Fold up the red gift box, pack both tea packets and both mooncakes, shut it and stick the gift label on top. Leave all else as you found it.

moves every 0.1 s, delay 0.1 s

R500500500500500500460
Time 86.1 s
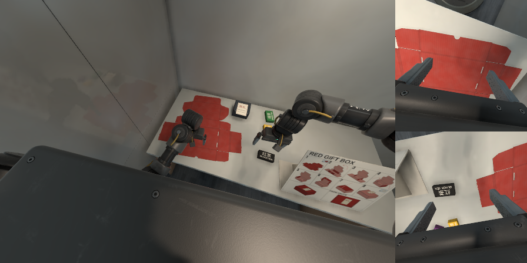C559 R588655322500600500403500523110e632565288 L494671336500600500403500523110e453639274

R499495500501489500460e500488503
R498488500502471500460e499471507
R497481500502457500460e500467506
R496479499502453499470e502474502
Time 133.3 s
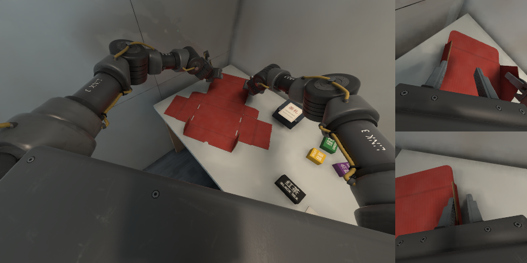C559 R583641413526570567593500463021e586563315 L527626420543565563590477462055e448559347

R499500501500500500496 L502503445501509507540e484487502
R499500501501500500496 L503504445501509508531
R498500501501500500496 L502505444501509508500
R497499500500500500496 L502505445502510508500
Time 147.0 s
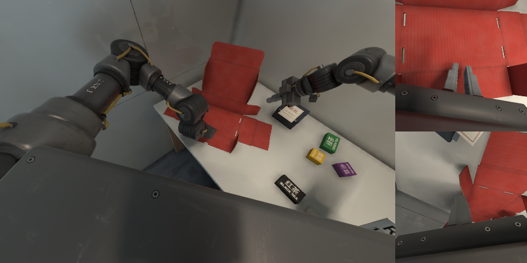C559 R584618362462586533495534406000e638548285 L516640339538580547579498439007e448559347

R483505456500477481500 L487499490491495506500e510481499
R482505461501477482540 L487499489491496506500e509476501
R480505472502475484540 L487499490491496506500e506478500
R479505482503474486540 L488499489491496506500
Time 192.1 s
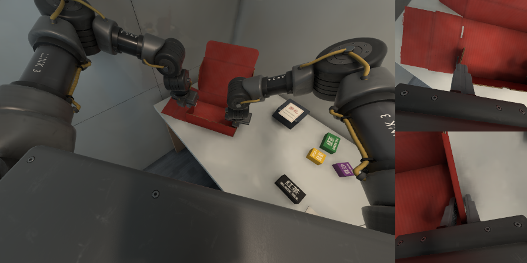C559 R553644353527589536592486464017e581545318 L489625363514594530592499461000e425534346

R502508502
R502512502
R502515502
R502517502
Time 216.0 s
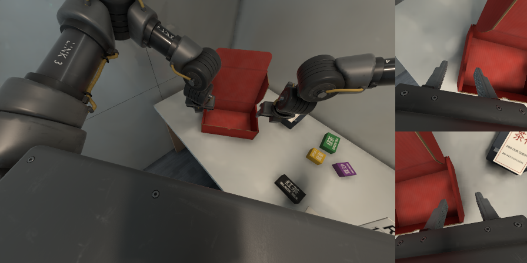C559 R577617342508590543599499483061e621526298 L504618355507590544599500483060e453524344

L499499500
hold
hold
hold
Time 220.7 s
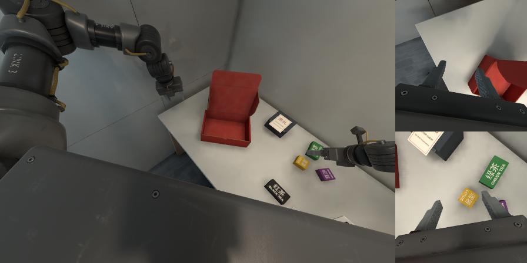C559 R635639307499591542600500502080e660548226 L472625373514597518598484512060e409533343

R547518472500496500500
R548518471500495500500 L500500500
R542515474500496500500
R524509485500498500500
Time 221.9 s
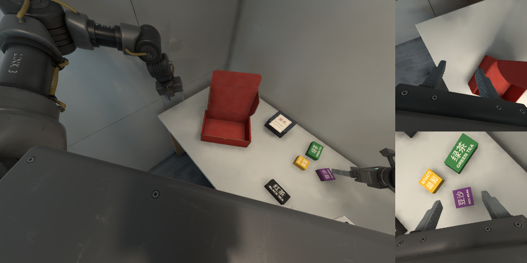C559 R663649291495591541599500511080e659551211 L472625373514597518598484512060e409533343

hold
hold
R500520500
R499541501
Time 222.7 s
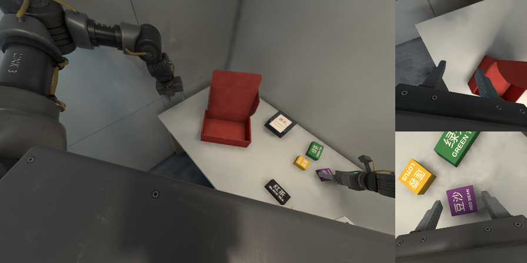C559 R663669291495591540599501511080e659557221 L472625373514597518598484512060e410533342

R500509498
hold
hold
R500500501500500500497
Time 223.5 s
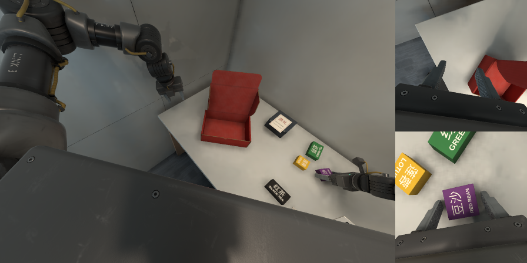C559 R663673291495591541599500511074e659560225 L472624373514597518598484512060e410533342

R499500500500500500497
hold
R500500500500500500497
hold
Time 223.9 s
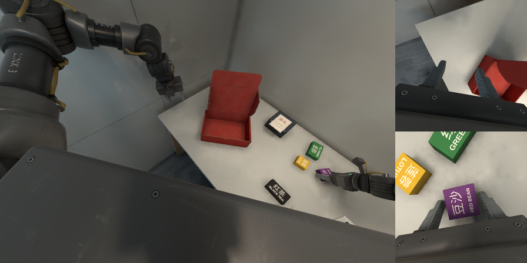C559 R663673291495591541599500511068e659559225 L472624373514597518598484512060e410533342

R500500500500500500497
hold
R500500500500500500497
hold
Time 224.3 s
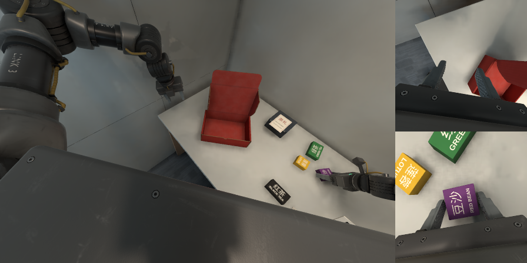C559 R663673291495591541599500511066e659560225 L472624373514597518598484512060e410533342

R500499500500500500497
hold
R500500500500500500497
hold
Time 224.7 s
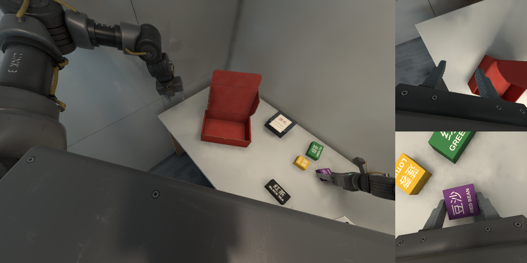C559 R663673291495591541599500511057e659559225 L472624373514597518598484512060e410533342

R500500500500500500497
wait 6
R500499500
hold
hold
hold
R499476500
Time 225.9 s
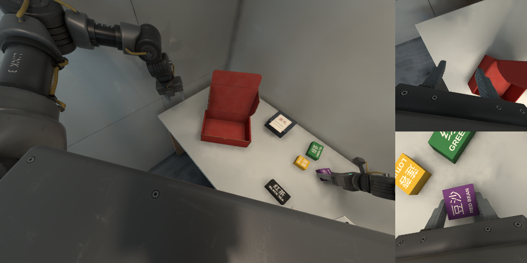C559 R663673291495591541599500511056e659559225 L472624373514597518598484512060e410533342

R498453500
R493441503
R485446508500500500500
R471464518500501500500
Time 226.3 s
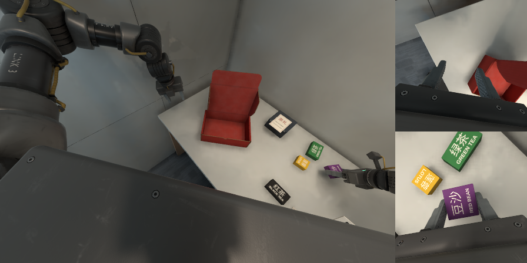C559 R661655292495591541599500511056e659554216 L472624373514597518598484512060e410533343

R458483527500503500500
R450495531499503500500
R448499531500503500500
R449499530500503500500e500502544
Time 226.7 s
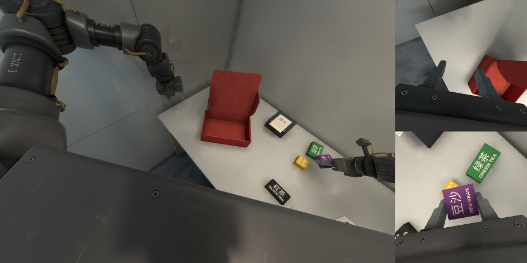C559 R644649302497591540600500508056e660553220 L472624373513597518598484512060e410533342

R449499530500503501500
R449499531500503500500
R448500531500503500500
R449500530500502500500
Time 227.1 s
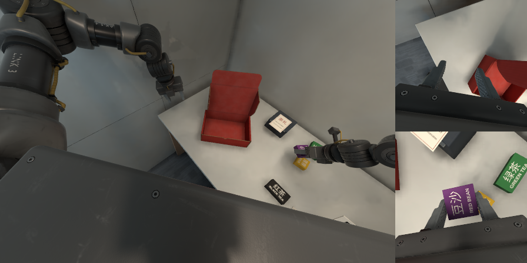C559 R624649314499591541600500503056e658554239 L472624373514597518598484512060e410533343

R449499530500502501500
R450499530500503500500e476502562
R449499530500503500500e470501563
R449499531500503500500e466501561
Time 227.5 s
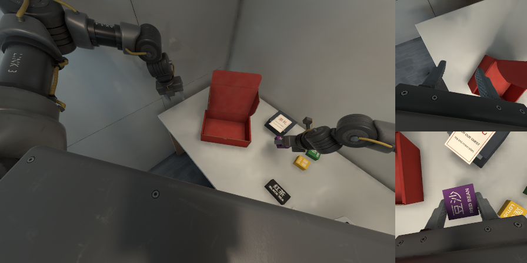C559 R603649326500591541600500499056e651557263 L472624373513597518598484512060e410533343

R448499531500503500500e461503558
R450500530500503500500e458502554
R449500529500503500500 Le503496500
R450499529500503500500
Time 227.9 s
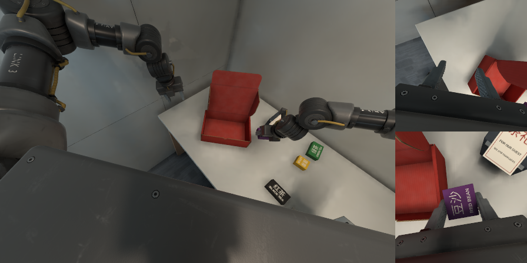C559 R583649338502591541600500495056e636557286 L472624373514597518598484512060e410532342

R449498530500503500500
R450499530500503500500
R449500530500503500500
R448500530501503500500
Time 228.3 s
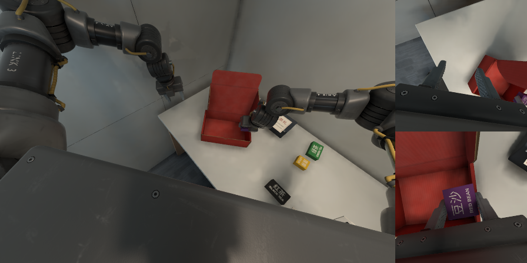C559 R562648350503592540600500491056e616559303 L472624373514597518598484512060e410531342

R450499529501503500500
R450499529500503500500
R451502529500503500500e443503517
R458516525e447512511
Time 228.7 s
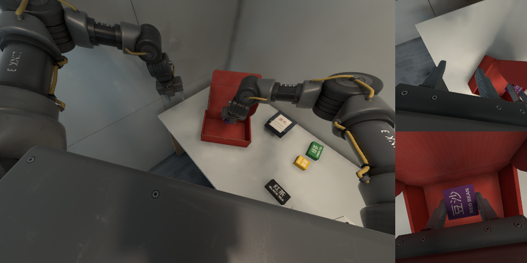C559 R542649362505592540599500487056e593561313 L472624373514597518598484512060e410531342

R468533519501502500500e457523504
R482548510e469533498
R494552504
R501541500
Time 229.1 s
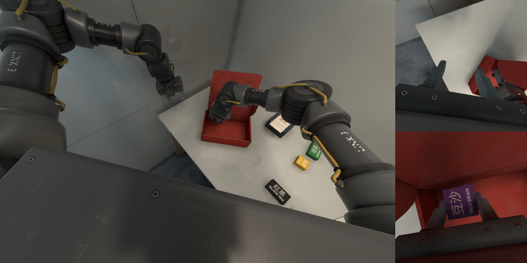C559 R530660369506592540599500484056e575569316 L472625373514597518598484512060e411531342

R502524499501500500512
R502510500
hold
hold
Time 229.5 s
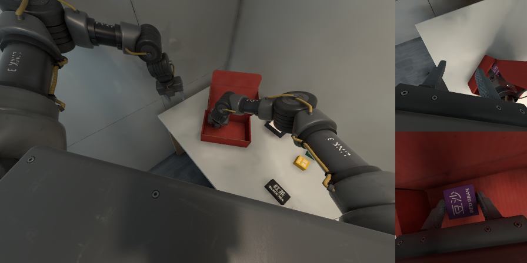C559 R530672369506591541599500484068e571577314 L472625373514597518598484512060e410532342

R501500499
hold
hold
hold
R500476500
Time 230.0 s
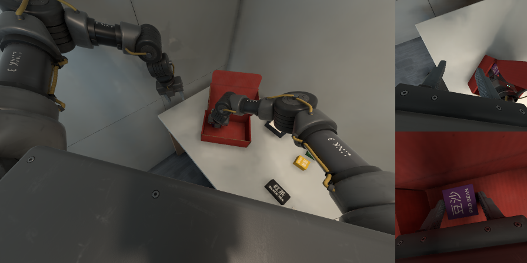C559 R530672369506591541599500484068e572577314 L472625373514597518598484512060e410532342

R501454499500500500513
R508442496500501500500
R518450489499502500500
R533466482499505500500
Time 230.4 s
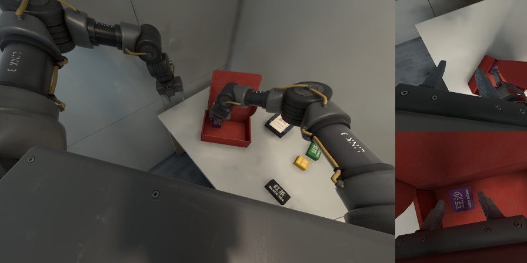C559 R531658368506591541599500484071e577568316 L472625373514597518598484512060e410532342

R545485475499507500500e543485493
R552497470499508500500
R554499469499508500500
R554500469499509500500
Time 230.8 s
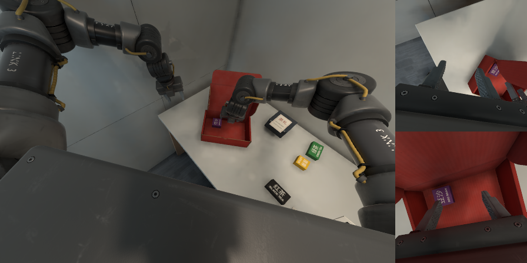C559 R544649361509591540597500477081e593561314 L472625373514597518598484512060e410531342

R553500469499509500500
R553500469499509500500
R552501469499508500500
R552501469499508500500
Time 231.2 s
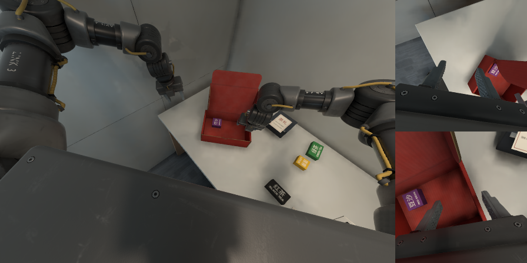C559 R568649347514592537593501464081e612560305 L472624373514597518598484512060e410531342

R552501469500509500500e542496469
R552500470500509500500e539494467
R552499470500508499500
R552499470499508499500
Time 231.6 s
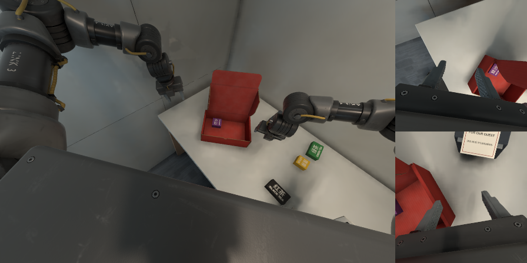C559 R590649335518592535588501453081e629559293 L472624373514597518598484512060e410531342

R552500470500508500500
R552501469500509500500
R552500469500509500500
R551500470500508499500e527495451
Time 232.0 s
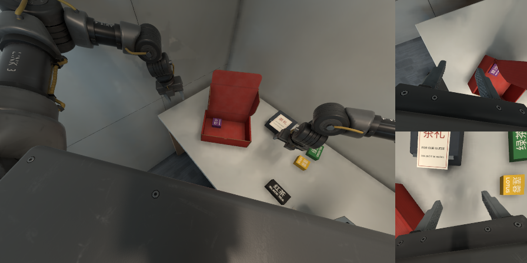C559 R608649325522592533583500445081e644558275 L472624373514597518598484512060e410531342

R553500469500508499500e524493448
R551500470501508499500e520493448
R548499472501508500500
R532499481
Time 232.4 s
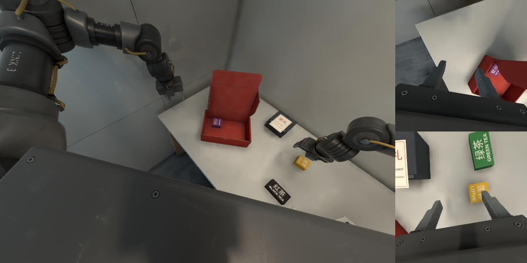C559 R632649311527592530575500434081e655556254 L472624373514597518598484512060e410531342

R513500492500502500500
hold
hold
hold
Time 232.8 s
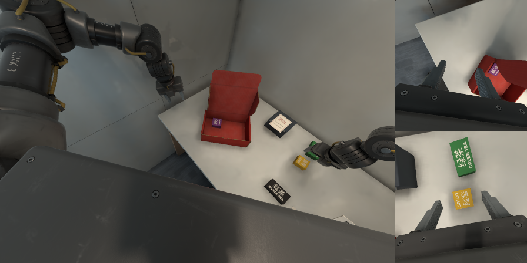C559 R640649306528591529572500431081e657555246 L472624373514597518598484512060e410532343

hold
hold
R500500499
hold
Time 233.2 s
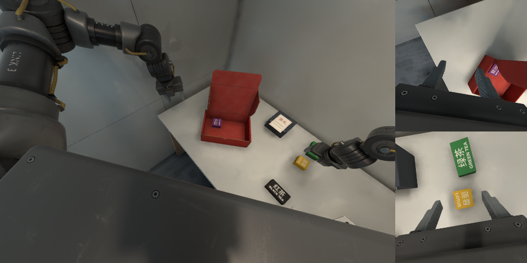C559 R640649306528591529572500431081e657555246 L472624373514597518598484512060e410532343

hold
hold
hold
R500520500
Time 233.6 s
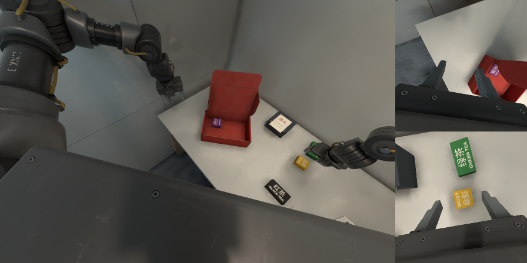C559 R640649306528591529572500431081e657555245 L472625373514597518598484512060e410532342

R499541500
R499554499
R499551500
R499538500
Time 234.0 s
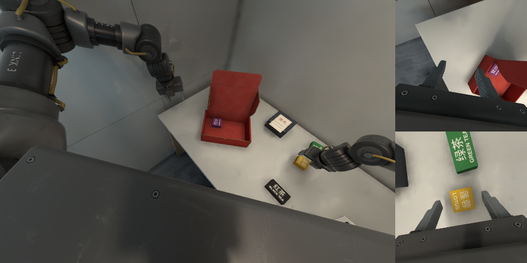C559 R640659306528592529572500431081e656562248 L472624373514597518598484511060e410532343

R499522500
R499508500
hold
R500500500
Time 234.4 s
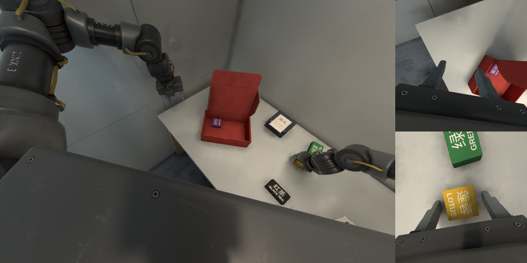C559 R640673306528591529572500431081e654568250 L472624373514597518598484512060e410531342

R500500500500500500497
hold
hold
hold
R500500500500500500497
